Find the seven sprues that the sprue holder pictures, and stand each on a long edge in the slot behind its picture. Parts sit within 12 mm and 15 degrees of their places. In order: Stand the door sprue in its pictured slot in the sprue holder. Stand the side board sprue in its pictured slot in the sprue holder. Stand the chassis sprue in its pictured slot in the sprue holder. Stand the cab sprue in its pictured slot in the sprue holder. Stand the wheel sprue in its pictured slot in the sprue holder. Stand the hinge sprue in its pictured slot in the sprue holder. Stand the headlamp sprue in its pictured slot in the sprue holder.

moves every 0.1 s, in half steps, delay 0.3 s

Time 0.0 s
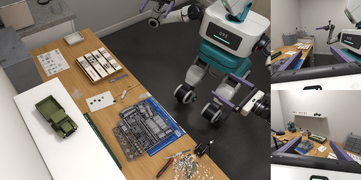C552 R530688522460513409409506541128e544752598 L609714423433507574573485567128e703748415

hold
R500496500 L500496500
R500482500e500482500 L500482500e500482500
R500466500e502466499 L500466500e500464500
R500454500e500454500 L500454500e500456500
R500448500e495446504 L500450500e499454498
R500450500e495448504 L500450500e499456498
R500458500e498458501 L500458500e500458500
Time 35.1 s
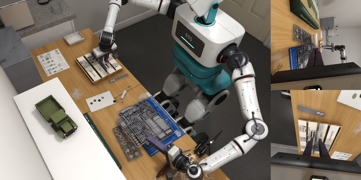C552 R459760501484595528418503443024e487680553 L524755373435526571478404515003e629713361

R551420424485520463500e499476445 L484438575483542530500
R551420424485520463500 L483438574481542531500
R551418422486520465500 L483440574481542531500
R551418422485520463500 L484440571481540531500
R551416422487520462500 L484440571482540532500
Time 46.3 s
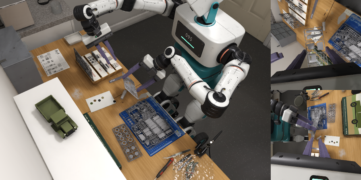C552 R481701445541591489414534463024e495663512 L501729435429570493568566468090e581681371

R518510481497502497500 L497486512492508506500
R507508492 L498494505
R502504499
hold
hold
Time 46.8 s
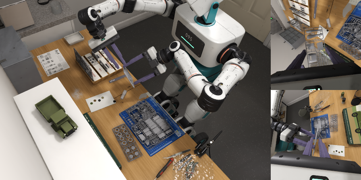C552 R491699435549585481415540465024e495664509 L500722442420559494554567449090e577676374

R505506496500498500500 L500500500498500501500
R508514490500496500500
R515522484
R519524483500498500500
R518522485
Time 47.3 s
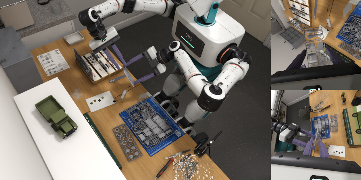C552 R492700435549585481416540464024e495665510 L500721442420559494554567449090e577676375

R512516488500500500476
R506508495
hold
R500500500
hold
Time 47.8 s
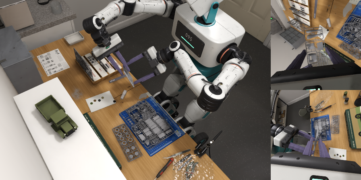C552 R496706431549585482416541463024e494667508 L500721442420559494554567449090e577676375

hold
L499500498501500502513
hold
hold
hold
hold
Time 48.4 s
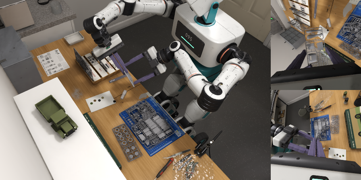C552 R496706431549586482416540463003e494667509 L500721442419559494553568449090e577676374

hold
R497500499 L503500501
R491506500 L509494500
R484514503503498501500 L517490499501498497470
R475522518505496506500e501496497 L524492485506494493500
